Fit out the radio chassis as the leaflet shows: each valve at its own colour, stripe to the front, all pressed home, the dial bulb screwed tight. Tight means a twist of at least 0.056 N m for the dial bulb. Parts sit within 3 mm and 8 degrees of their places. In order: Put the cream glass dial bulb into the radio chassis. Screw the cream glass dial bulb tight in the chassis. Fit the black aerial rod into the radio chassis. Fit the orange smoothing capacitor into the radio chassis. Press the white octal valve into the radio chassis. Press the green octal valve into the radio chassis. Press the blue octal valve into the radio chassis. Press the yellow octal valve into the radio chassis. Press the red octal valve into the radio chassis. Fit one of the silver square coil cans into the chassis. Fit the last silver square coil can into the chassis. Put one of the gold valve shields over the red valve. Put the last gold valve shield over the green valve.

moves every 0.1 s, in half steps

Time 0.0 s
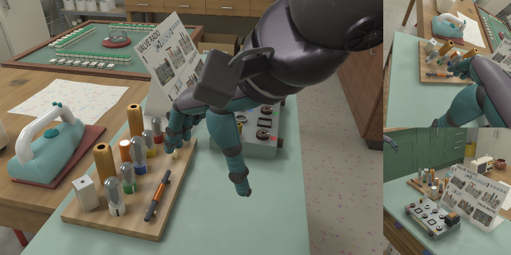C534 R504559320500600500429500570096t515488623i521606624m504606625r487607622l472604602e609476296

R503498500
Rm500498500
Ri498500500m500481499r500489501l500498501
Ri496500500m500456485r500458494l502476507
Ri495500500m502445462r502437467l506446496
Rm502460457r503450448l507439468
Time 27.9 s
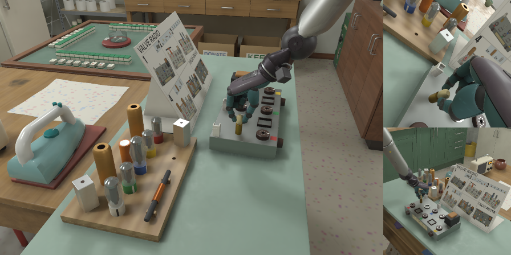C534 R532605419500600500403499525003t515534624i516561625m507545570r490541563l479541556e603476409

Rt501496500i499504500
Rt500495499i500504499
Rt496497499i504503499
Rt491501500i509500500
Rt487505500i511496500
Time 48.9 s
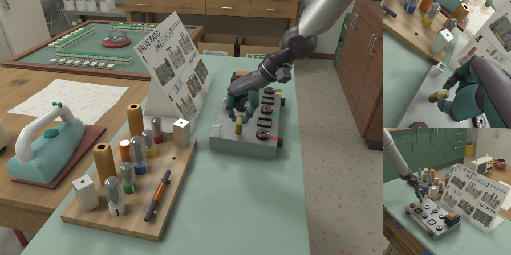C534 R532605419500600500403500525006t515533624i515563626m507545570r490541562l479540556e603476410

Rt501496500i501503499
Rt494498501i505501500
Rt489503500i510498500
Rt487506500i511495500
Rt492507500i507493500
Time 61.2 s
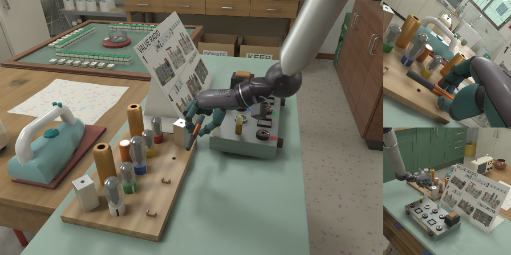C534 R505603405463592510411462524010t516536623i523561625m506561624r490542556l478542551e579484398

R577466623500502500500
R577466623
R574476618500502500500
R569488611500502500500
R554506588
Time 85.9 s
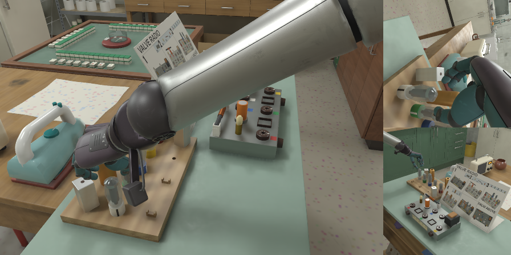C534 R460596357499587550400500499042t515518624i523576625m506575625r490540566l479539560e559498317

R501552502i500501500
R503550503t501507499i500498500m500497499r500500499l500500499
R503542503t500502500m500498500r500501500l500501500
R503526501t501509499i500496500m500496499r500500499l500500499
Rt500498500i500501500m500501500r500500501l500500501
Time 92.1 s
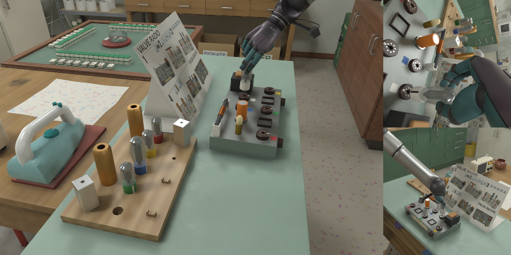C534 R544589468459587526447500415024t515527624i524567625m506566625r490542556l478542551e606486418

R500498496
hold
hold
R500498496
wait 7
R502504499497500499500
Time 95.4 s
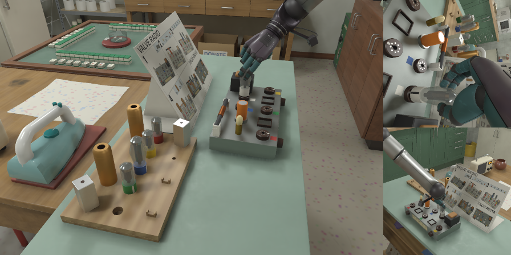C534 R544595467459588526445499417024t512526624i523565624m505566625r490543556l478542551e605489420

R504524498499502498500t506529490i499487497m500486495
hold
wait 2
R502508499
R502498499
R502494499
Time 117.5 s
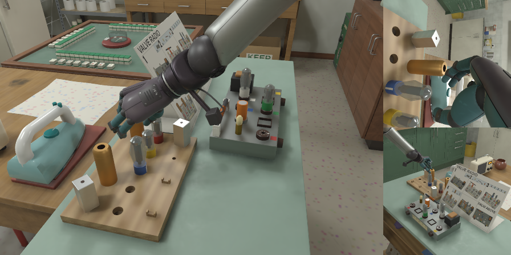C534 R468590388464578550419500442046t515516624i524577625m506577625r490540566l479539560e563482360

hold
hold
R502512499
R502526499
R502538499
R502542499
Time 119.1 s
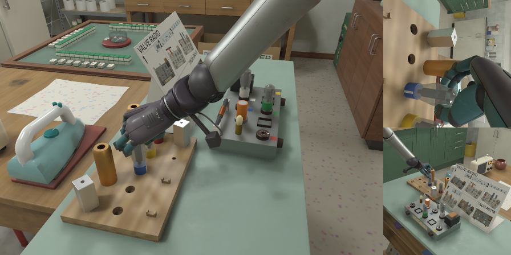C534 R468603388463578550419500442034t515522624i524571625m506571625r490540567l478539560e556491356

Rt500498500m500496500
Ri500501500m500495500
Ri500501500m500495500
Rt500506499i499497499m500498499r500500499l501500499
Rt501517497i499492499m500496498r500500497l501500497
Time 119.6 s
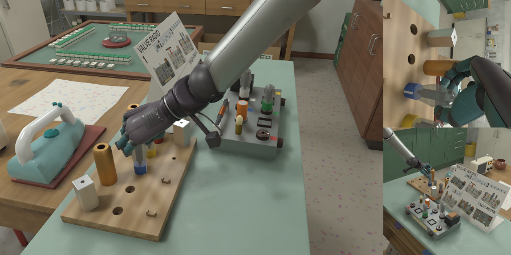C534 R468603388463578550419500442033t515520624i524571625m506566625r490540566l479539560e556491356

Rt501518496i499492498m500495497
Rt501517496i499492498m500492497r500500497l501500497
Rt501518496i499490498m499490496r500500497l501500497
Rr500500497
Rt502519495i499490498m499489496r500500497l500500498
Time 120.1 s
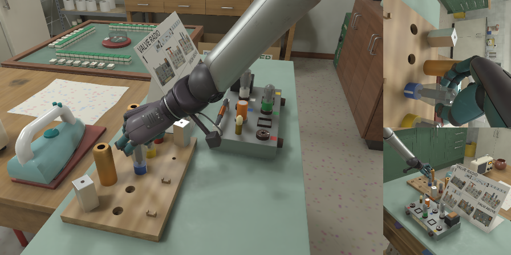C534 R468603388464578550419500442029t515524624i524569625m506567625r490540561l479539555e556491356

Rr500500497l500500498
hold
R503488501r500501497l500501498
R503470501
R503446503
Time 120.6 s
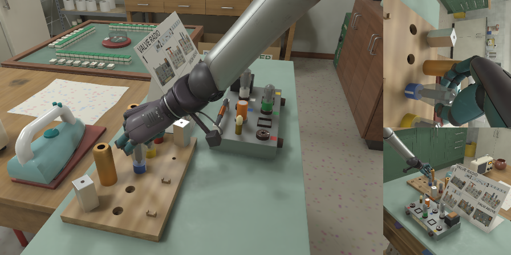C534 R468602388464578550419500442029t516524624i524569625m506567625r490541557l479540552e557490357

R507420506500502500500
R523408520t501520495m500490497r499501499l500501499
R547408540
R570418560
R585428573500502500500i499490497m500490496r500502499l500501500
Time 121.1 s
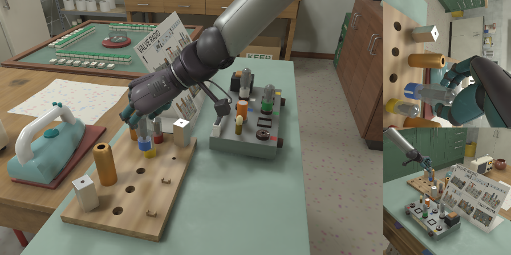C534 R474586393464578551418500443029t515524624i524569625m506567625r490541556l478541551e567477362

R592438579t501522494i499488497m500489495
R596444583t501525492i498487496m500487494
R599452584t502528491i498486496m500486494e567454540
R599460586
R603470589499502498500t502525492i499488497m499488495
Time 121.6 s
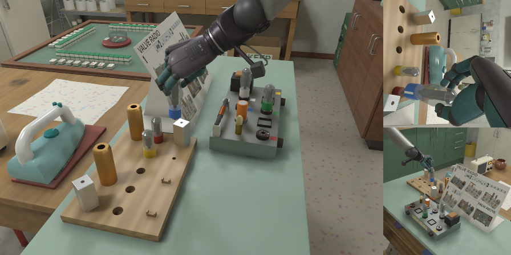C534 R492575410464578551418500443028t515524624i523568625m507566625r490543556l478542551e581466371

R603480589t502523493i499489497m499489496
R605490590t501521494i499490497m499490496
R605502590500502500500t501519495m500491497
R605514590
R602524587500502500500i498490498
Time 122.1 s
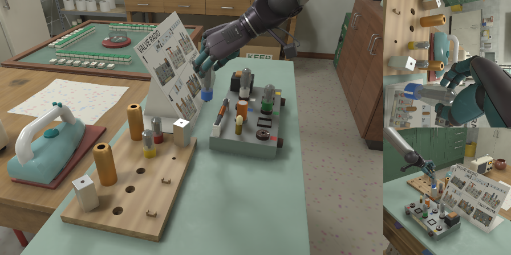C534 R513573428465578552417500444028t515524624i524568625m506567625r490543556l478542551e590462378

R600532588500502500500
R599538586
R599540584500502500500
R594542580
R577540566500502500500
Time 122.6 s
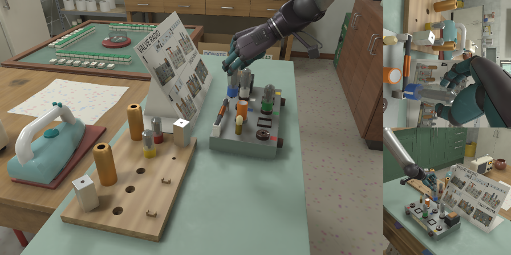C534 R533581445466578552417500445029t515524624i523568625m506567625r490543556l478542551e592466389

R553540544
R529532524
R513520509
hold
hold
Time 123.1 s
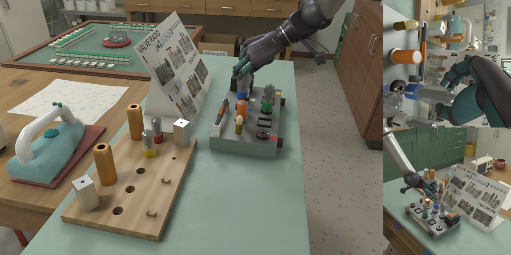C534 R539587451466578552416500445029t515524624i523568625m506567625r490543556l478542551e591471395

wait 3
R500498496
hold
R500498496
hold
hold
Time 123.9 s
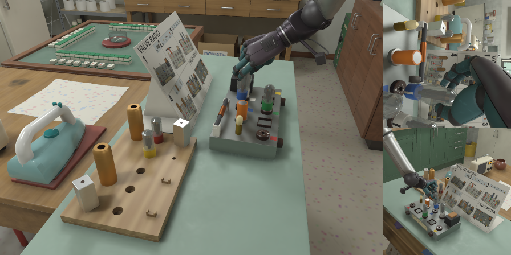C534 R539587451466578552416500445029t515524624i523568625m506567625r490543556l478542551e591471395

hold
R501504497497500499500
R501510497497500497500
R502514499
R500514500
R502512499
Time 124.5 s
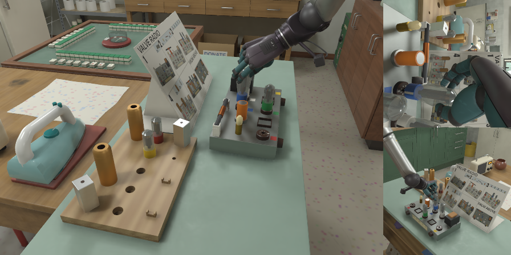C534 R539589451467580551416500445029t515524624i523568625m506567625r490543556l478542551e591472396

R502510499
R502508499
R502508499
hold
Rt502521494i499489497m499490496
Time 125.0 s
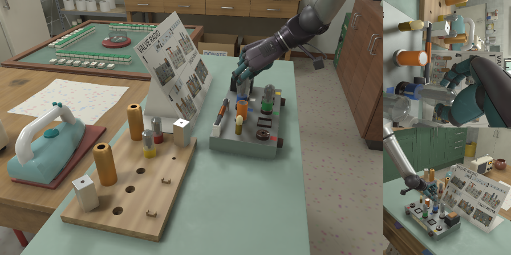C534 R539591451467579551416500445029t515524624i523568625m506567625r490543556l478542551e590473397

Rt503524493i499488496m499488495
Rt503527492i499486496m500487495
Rt504528491
Ri498486496
R502504499
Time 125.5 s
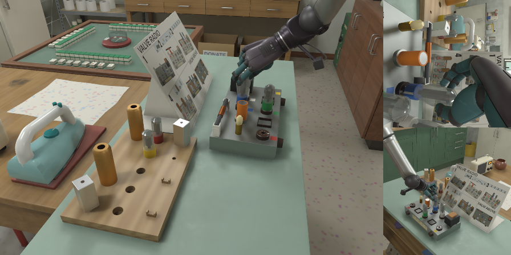C534 R539591451467579551416500445028t515524624i524568625m507567625r490543556l478542551e590473397

R502510499500502500500
R504514498
R503516497500504500500
R503518497
R503520497499504498500
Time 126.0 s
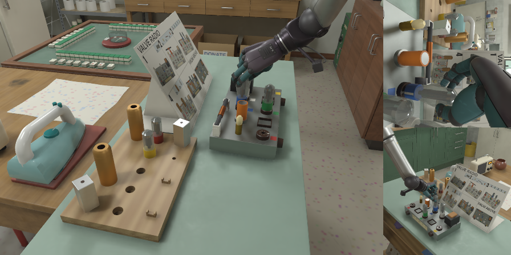C534 R539592451467579552415500447028t513524624i523568625m507567625r490543556l478542551e589474398

R504524498
R504526500499504498500
R504526500t505528490i499487496m499486494
hold
hold
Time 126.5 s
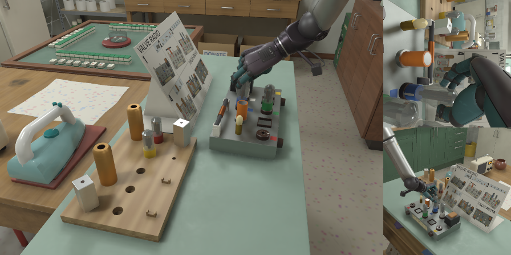C534 R539594450468579552414499448028t511524623i523567624m505566624r490543556l478542551e589475398

hold
R504508500
R504498500
R503494501
R503492501
R503492501
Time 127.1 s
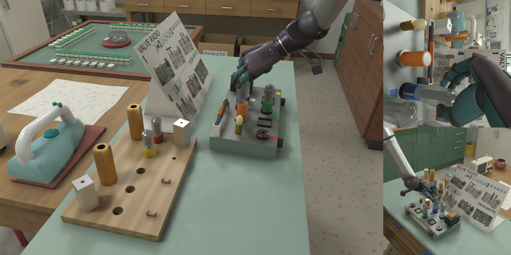C534 R539593451469580552414500448028t513524624i524567624m506566624r490543556l478542551e589474398

Rt503526492i498489497m500489496
Rt502520495i498492498m500491497
Rt502523494i498490498m500490497
Rt502526493i499488497m500488496
Rt501528491i499486496m499486494
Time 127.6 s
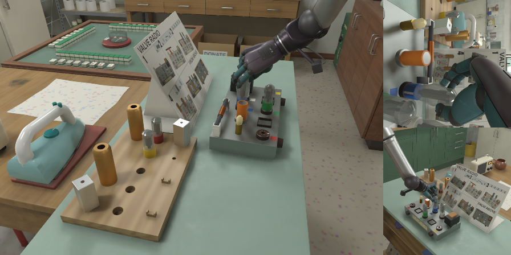C534 R539593451469580552414500448028t515525624i524568625m506567625r490543556l478542551e589474398

R501496497m499486494
R501498497
R501500497t500514496i499493498m500493497
Rt501500500i499500500m501500500
Rt500498500i500502500m500502500
Rt500496500i500504500m500504500
Rt500492500i500509500m500510500r500499502l500499501
Rr500497503l501498505
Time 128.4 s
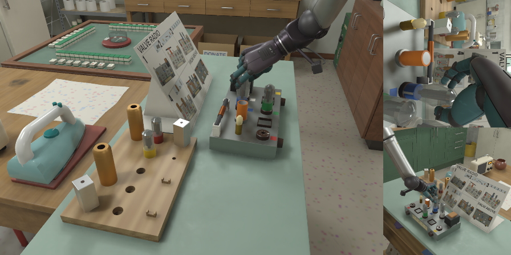C534 R539593451469580552414500448042t514517624i524575625m506575625r490542557l478541552e589474397

Rt501496500i500504500m500505500r500499505l500499503
Rt501500500r500499503l501498504
Rr500500502l501498503
Rt500501500r500499505l501499503
Ri499500500
Rr500500504l500500502
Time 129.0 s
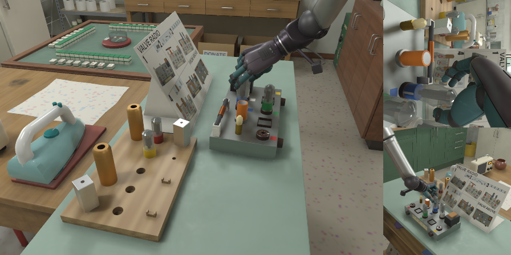C534 R539593451469580552414500448046t515516624i524578625m506578625r490540564l479539558e589474398

hold
Rl500500501
R502494499
R502480499
R502460499500498500500
R501438497499490498500t500508499i500497500m500496499r500500499
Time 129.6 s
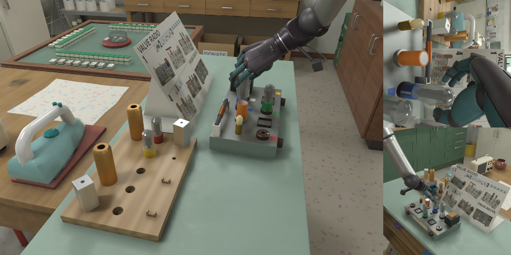C534 R539592451469580552414500448046t515516624i523578625m506578625r490540566l478539559e590473396

R497426495500480496500t500503500i500496500m500497500r500499500
R476436482500468496500t500508499i500496500m500496499r500500499
R451456465501462493500t500499500i501500500m500500501r500500501
R424482445501460493500i501500500
R407500433501464493500t500497501
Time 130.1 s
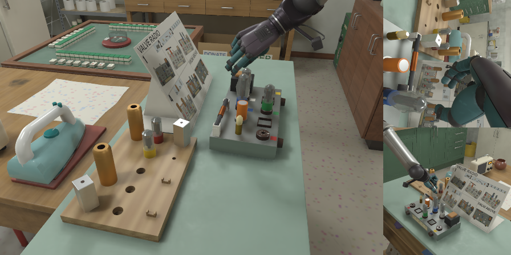C534 R532580446462581545427503432038t515521624i524574625m506575626r490540566l478539559e590468391

R398514426501464493500
R394520423502462495500i499500500m500499499
R394524423502460495500
R392524424500460496500
R392526424499460494500
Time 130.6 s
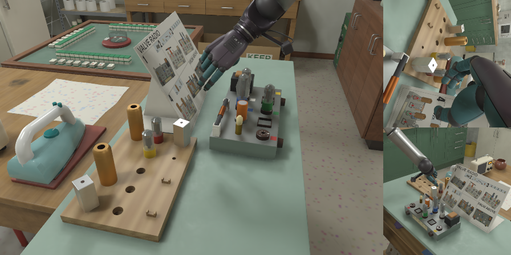C534 R510584431455582535447507415039t515520625i523574625m506574625r490540567l478539559e580474388

R392526424501460493500
R394526423501460493500
R394526423502462495500
R394526423500466496500
R395526425500468496500
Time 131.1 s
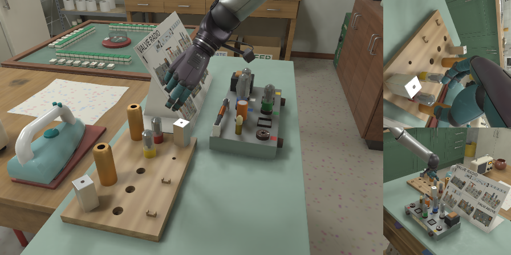C534 R488590416451584522472509404039t515520625i523574625m506574625r490540567l478539559e567486384

R405526432500468496500
R419526443502468495500
R447526461500472496500
R473526479501480497500
R491518491500488500500
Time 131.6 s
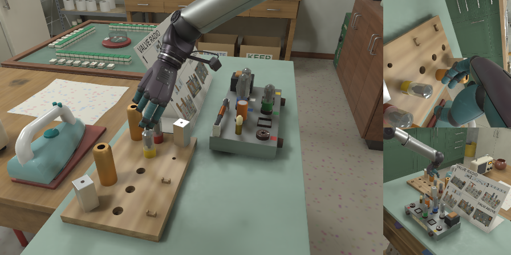C534 R473595405451586513492510401039t515520625i523574625m506574625r490540567l478539559e558501381

hold
R500502500
hold
hold
hold
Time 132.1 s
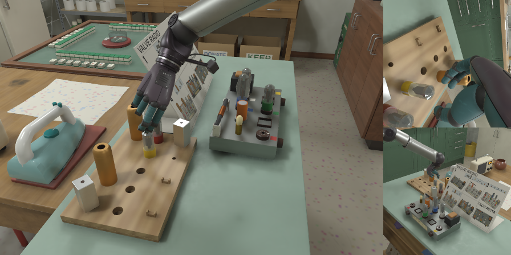C534 R472597405450586511495510401039t515520625i523574625m506574625r490540567l478539559e558503382

hold
hold
R503498501
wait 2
R502508499502504499500
R504518498502510499500e499502503
R504530498502514499500
R504536498500514500500
R502538499
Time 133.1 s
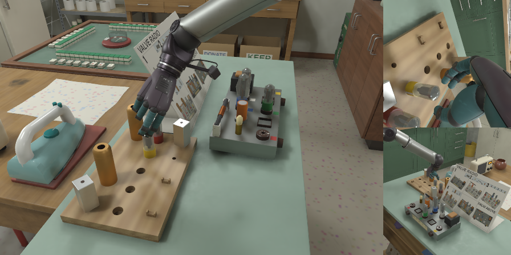C534 R473600405451586515490511401039t515520625i523574625m506574625r490540567l478539559e557503382

R502540499t500501500
R502536499t500507499i500498500m500498500r500500499
R502530499t500502500
R502518499t500508499i500496500m500497500
Rt500498500i500499500m500500501
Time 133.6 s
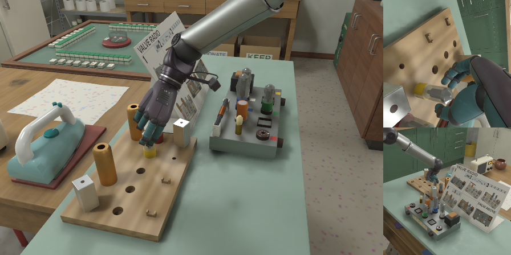C534 R473608405452586516487511401033t515524624i523572625m506572625r490540566l478539559e556507383

hold
Rt500503500i500496500m500495500
Rt500504500
Ri500496500m500494499
Rt500503500i500496500m500495500
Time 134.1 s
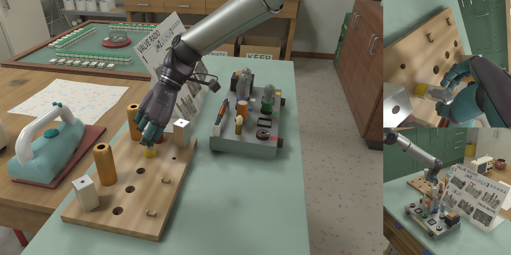C534 R473608405452586516487511401026t515526624i523568625m506567625r490540566l478539559e556507383

Rt500499500i500496500m501500500
Rt499500500i501500500m500499500
Rt501512497i500496499m500495498r500500499l501501499
Rt502523493i499492497m499490496r500500497l501500497
Rt503526491i498489496m499488495l501500497
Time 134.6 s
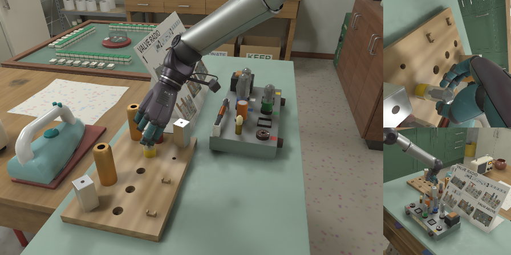C534 R473608405452586516487511401022t515528624i524566625m506565625r490540565l479539558e556507383

Ri498488496r500500497l501500497
Ri498487496m500486494r500500497l501500498
Rt503524491l500500498
Rt503525491i498486496r500500497l500500498
Rt503526491l500500498
Rm499486494r500501497l500501498
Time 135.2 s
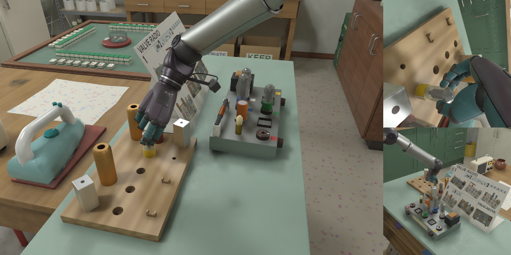C534 R473608405452586516487511401021t515529624i524565625m507565625r490540559l479539553e556507383

R503488501t503527490
R503470501
R507446501500508500500r499501499l500501499
R516430501500518500500
R536418507500528500500
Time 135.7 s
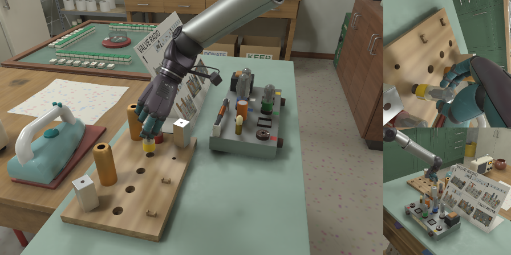C534 R473602405452586517483511402021t515529624i524565625m507565625r490541557l478541552e558502381

R567414515500532500500i498486495r500501499l500501499
R594414523500532500500
R609418527500532500500e574384488
R616422528498532501500
R619424529497534499500
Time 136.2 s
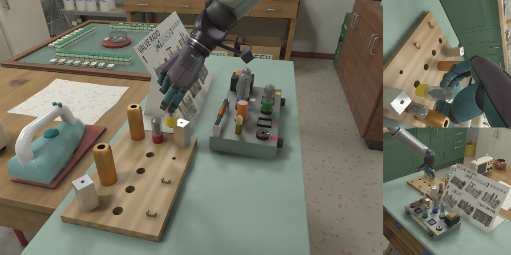C534 R490585410457586528462510408021t515529624i524565625m507565625r490542556l478542551e570479378

R620426531499536498500
R621428532499536498500
R621434537500538500500
R621440543500538500500
R620450555499540498500
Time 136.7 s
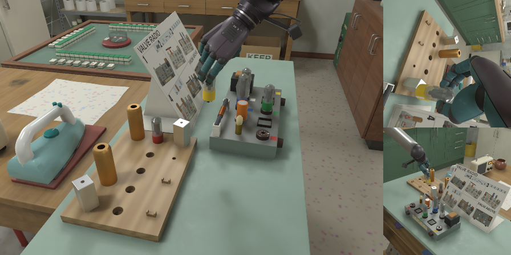C534 R514571417465586537440510421021t515529624i524565625m507565625r490542556l478542551e587462373

R617460563497542499500
R616474574497544499500
R611488583500544500500
R604504591500544500500
R596520599500544500500
